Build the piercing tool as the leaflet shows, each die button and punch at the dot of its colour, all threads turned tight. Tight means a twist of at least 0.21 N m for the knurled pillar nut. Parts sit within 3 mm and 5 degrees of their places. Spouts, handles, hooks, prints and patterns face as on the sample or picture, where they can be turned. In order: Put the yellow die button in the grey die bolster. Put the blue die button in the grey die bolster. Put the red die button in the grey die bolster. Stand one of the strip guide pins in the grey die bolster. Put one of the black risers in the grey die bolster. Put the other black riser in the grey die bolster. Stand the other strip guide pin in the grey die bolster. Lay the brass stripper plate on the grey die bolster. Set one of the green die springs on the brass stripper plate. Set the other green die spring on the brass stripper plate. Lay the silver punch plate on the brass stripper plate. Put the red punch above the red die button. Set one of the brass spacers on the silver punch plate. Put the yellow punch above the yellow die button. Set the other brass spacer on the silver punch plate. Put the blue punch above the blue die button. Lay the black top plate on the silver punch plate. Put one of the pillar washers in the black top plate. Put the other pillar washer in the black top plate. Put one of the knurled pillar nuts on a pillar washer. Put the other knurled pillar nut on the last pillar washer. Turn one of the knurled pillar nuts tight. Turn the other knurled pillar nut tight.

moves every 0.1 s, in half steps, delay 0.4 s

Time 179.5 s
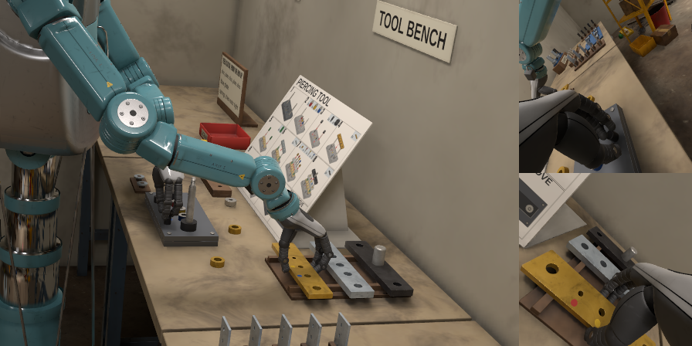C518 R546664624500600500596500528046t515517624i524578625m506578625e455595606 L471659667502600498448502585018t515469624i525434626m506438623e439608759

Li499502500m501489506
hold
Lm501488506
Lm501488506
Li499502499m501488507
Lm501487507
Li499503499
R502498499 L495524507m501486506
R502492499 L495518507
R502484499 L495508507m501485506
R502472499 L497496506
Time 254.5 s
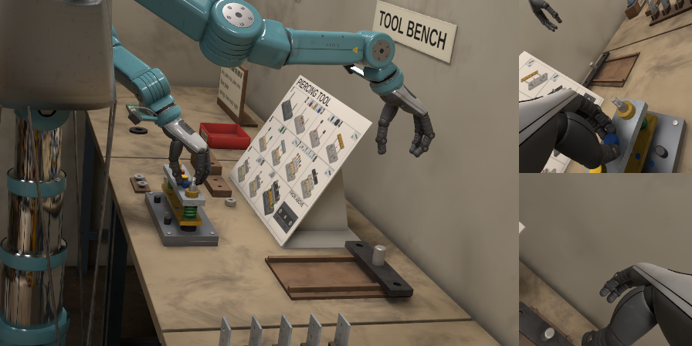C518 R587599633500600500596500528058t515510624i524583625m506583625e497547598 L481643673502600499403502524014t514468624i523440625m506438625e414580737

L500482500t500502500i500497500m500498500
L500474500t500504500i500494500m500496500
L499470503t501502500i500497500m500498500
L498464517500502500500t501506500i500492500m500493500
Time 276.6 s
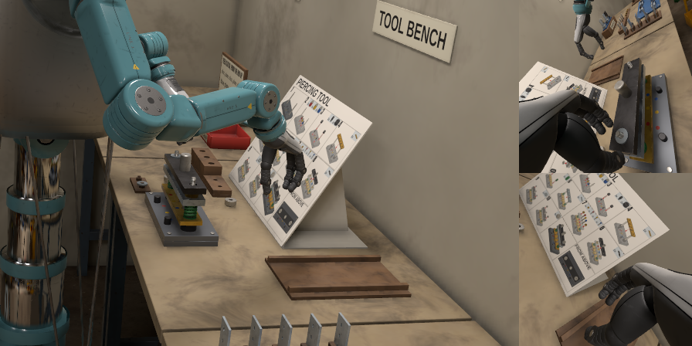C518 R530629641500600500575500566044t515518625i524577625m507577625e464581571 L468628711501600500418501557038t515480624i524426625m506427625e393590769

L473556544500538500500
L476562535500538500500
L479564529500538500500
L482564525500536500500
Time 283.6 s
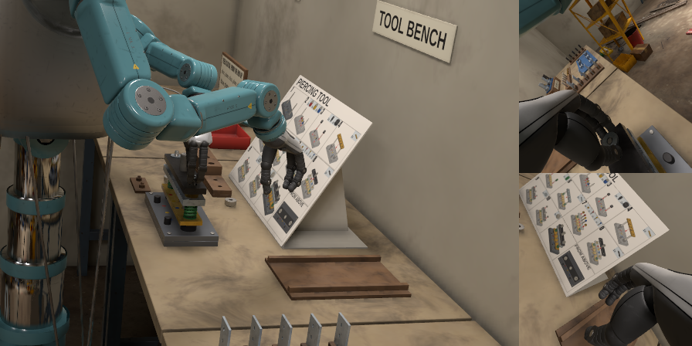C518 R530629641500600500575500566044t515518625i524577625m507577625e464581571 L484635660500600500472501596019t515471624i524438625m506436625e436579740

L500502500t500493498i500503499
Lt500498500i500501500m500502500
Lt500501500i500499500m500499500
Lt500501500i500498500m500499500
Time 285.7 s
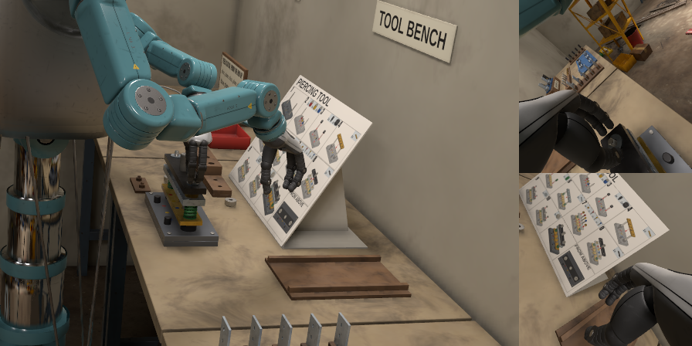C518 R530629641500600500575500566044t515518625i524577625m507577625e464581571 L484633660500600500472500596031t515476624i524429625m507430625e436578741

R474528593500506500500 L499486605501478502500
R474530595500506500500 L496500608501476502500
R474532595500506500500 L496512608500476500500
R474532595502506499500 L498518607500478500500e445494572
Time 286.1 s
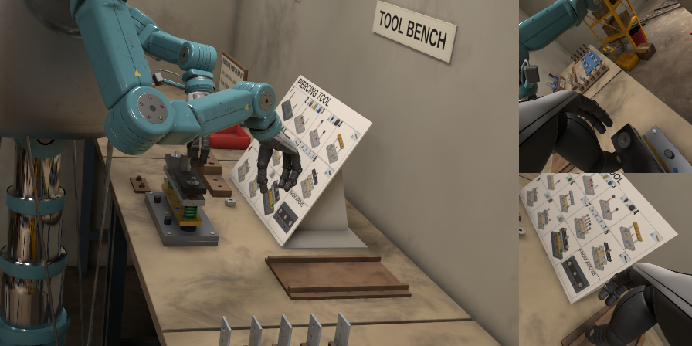C518 R528631649500600500576500565042t515519624i524575625m507576625e464586577 L484624667501600500467500594041t515481624i524425625m507425625e436575748

R473532594499506498500 L498522607500478500500e446490565
R474532593499506498500 L498524607500476500500
R475534595500506500500 L497528606500476500500
R474536595502508499500e498506578 L497530606501476502500
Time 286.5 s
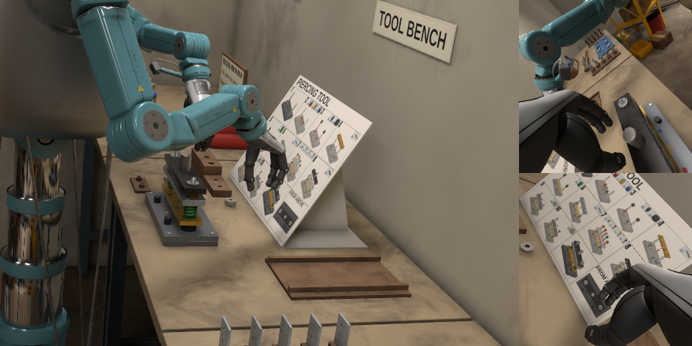C518 R522638669500600500579501561042t515519624i524575625m507576625e462596594 L483624689500600500451500587042t515482624i524425625m507425625e426575765

R473536594502508499500e517494566 L497532606501478502500
R475536590500506500500e519490567 L499534605500478500500
R477538585500506500500e504490575 L499534605502476499500
R479536577 L498536603500476500500
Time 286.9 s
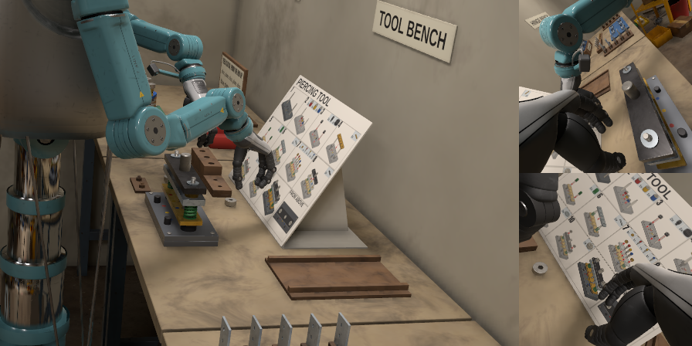C518 R516645689500600499582500557042t515519624i524575625m507576625e459601613 L482629712501600500437501577042t515482624i524425625m507425625e413573777

R484528559 L498536598500480500500
R488520538 L498534590500484500500
R494510519 L498526569502490499500
L499518546
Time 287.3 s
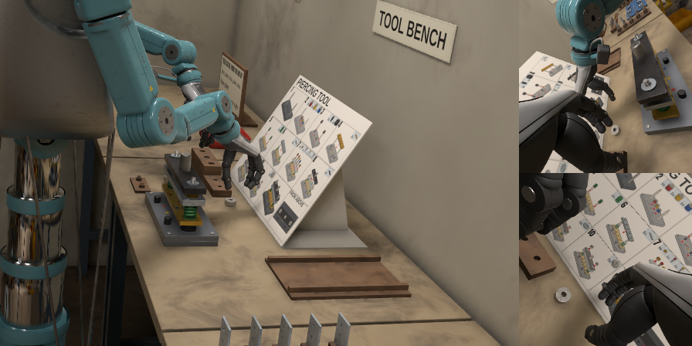C518 R510653709500600499585500553042t515519624i524575625m507576625e461599628 L481636735500600500424500565042t515482624i524425625m507425625e402572784

L499510523
hold
hold
hold
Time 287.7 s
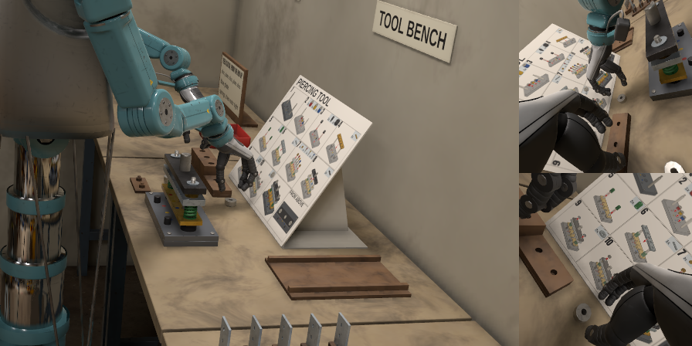C518 R508658718500600500585500552042t515519624i524575625m507576625e460598638 L481643754500600500417500556042t515482624i524425625m507425625e397571787

R501514506e508494507
R500528513500502500500e516488514
R501534515e519486519
R499536512t500503500i500498500m500498500e517486518
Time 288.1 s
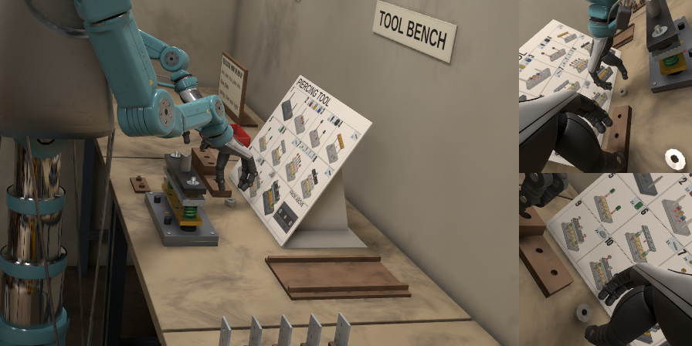C518 R507658718500600500585500552042t515519624i524575625m507576625e460598638 L480644757501600500417500555042t515482624i524425625m507425625e396571787

R499532507t500505500i500495500m500495500e513488516
R499524503e508492511
R500514500t500504500i500495500m500495500
Rt500504500i500495500m500495500
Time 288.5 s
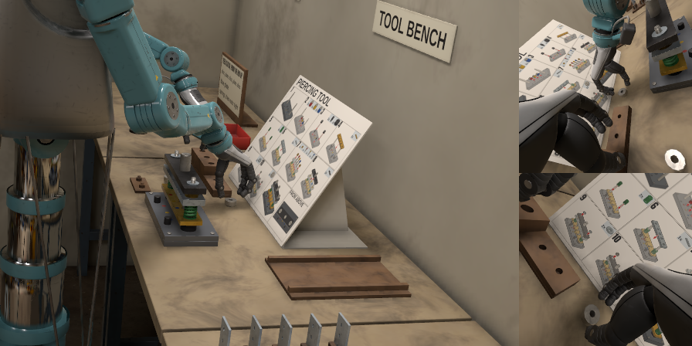C518 R508663720500600500586500552042t515519624i524575625m507576625e462596640 L480644757500600500417500556042t515482624i524425625m507425625e396571787

Rt500504500i500495500m500495500
Rt500505500i500495500m500495500
Rt499500500i500495500m500495500
Rt500502499i500499500m500499500
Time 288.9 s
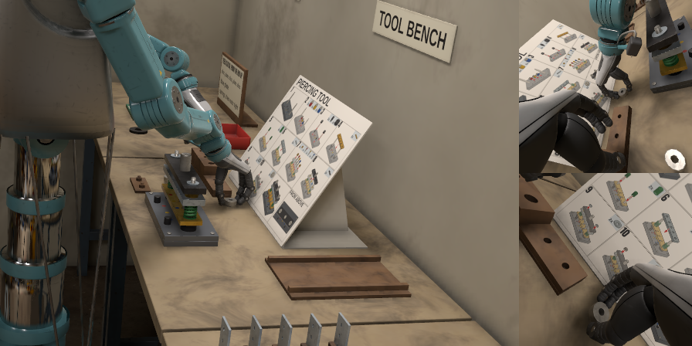C518 R507668721500600500586500552031t516524625i524569625m507570625e464594643 L480644757500600500417500556042t515482624i524425625m507425625e396571787

Rt500508498i499498499m499498499
Rt501515496i499496498m499497498
Rt501515496i499494498m499495498
Ri499493498
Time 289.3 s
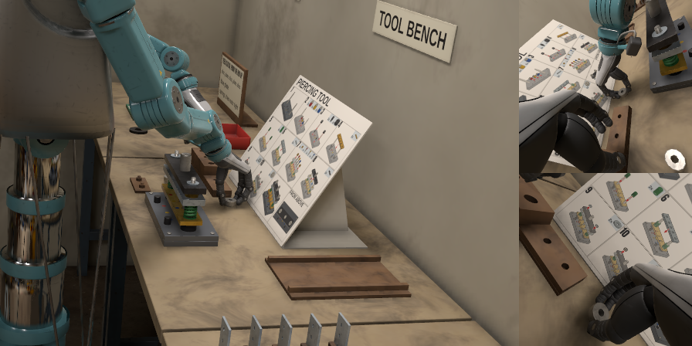C518 R508668721500600500586500552025t515525625i524565626m507565625e464594643 L480644757500600500417500556042t515482624i524425625m507425625e396571787

R500496500500498500500t501512497m500494498 L498502501
R497480490500494500500 L488508499500492500500
R493460479500488500500 L474518498500484500500
R488448468500478500500 L459530495500476500500
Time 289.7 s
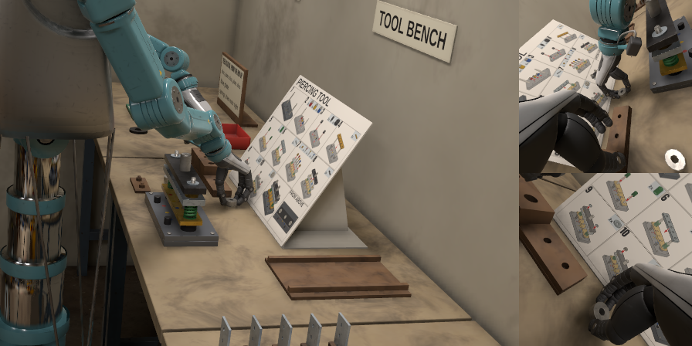C518 R507668721500600500586500552023t515528624i524566625m506566625e464594643 L480644757500600500417500556042t515482624i524425625m507425625e396571787

R483446459500468500500 L452538494500470500500
R483446455500462500500 L452540496498468501500
R482446453501460502500 L455540497498468501500
R481448451501462502500 L465534498500476500500
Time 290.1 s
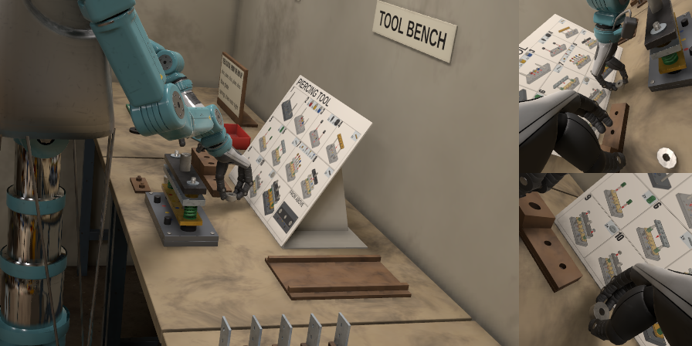C518 R507662718500600500582500557023t515528624i524566625m506565625e465595638 L477647756500600500413500549042t515482624i524425625m507425625e394571787

R480448449498462501500 L476526497502486499500
R479450448498460501500 L487514498
R481452447499460503500 L497506499500498500500
R481454447501462502500e536454431
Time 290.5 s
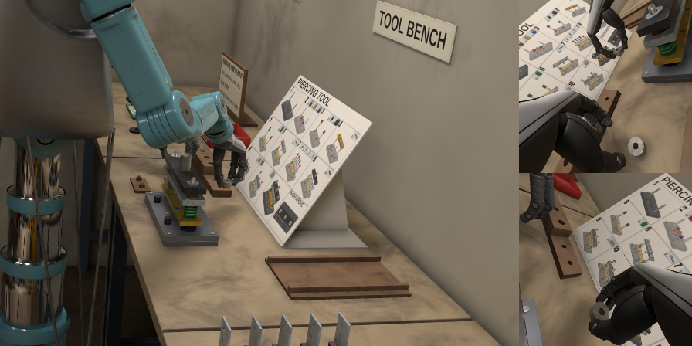C518 R503650708500600501564499577023t516528624i524566625m506565625e471595620 L467655755500600500404500528042t515482624i524425625m507425625e383576785

R480456445500462500500 L500500500
R479458443500462500500
R478462441499460503500
R479464439499460503500
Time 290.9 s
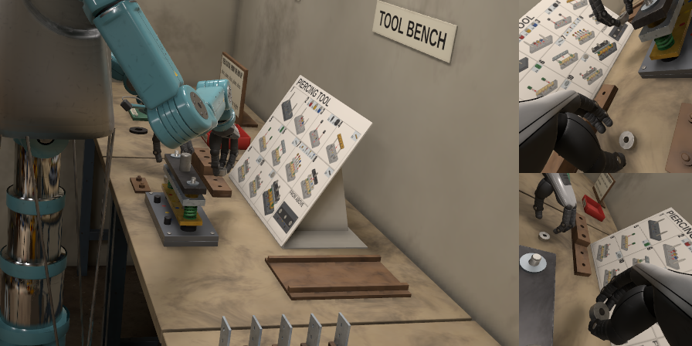C518 R499640697500600500539500592023t516528624i524566625m506565625e478589604 L465658755500600500403500523042t515482624i524425625m507425625e380579783

R479468439500462500500
R477474435500462500500
R476480433501462502500
R475490432499464503500
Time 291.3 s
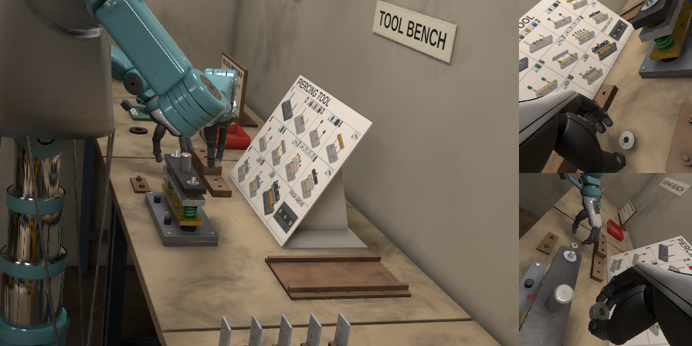C518 R494631684500600500511500599023t516528624i524566625m506565625e484578590 L465658755500600500403500524042t515482624i524425625m507425625e380579783

R476500433498470501500
R482512449500482500500
R488522465
R496518484
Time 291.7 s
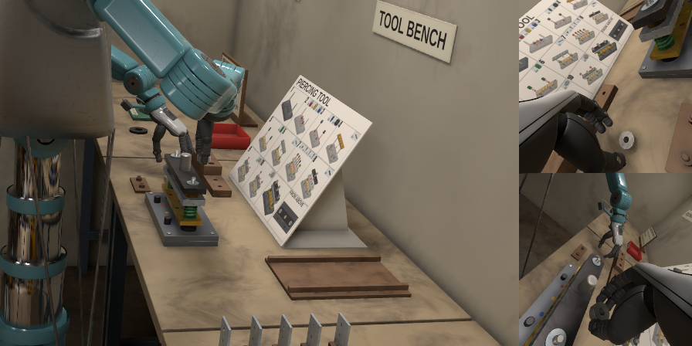C518 R489626670500600501483500599023t516528624i524566625m506565625e486567578 L465658755500600500403500524042t515482624i524425625m507425625e380579783

R498506496498500501500
hold
R500500500
Rt500512497 L501502497
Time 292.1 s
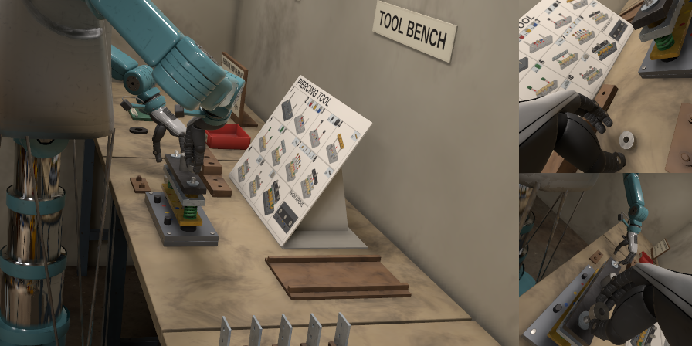C518 R485629660500600501472500596023t516528624i524566625m506565625e483562570 L465658755500600500403500524042t515482624i524425625m507425625e380579783

R502504499 L503514494
R502508499 L504528491
R500508500 L503536489
R500508500 L503538489t500496500i500502500m500503500
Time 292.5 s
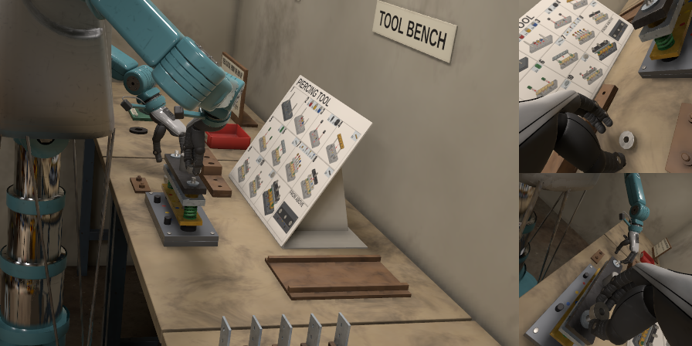C518 R485629660500600500472500596023t516528624i524566625m506565625e483562570 L465658755500600500403500524042t515482624i524425625m507425625e380579783

R500508500 L502532492t500494500i500505500m500505500
R500508500 L501526497
R501506502 Lt500496500i500505500m500505500
R500508500 L500504500t500496500i500505500m500505500
